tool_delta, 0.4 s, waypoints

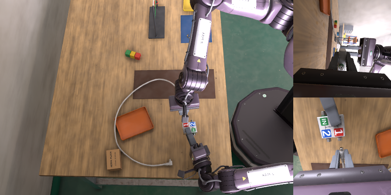R 38 1174 480, 0 100 0, -100 0 -8, 12. L 52 1177 395, -32 0 95, 1 -100 1, 19. Camera 2024, -9 90 42, 100 10 0

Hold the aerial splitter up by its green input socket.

R506550530501501499488 L500501500499500499481
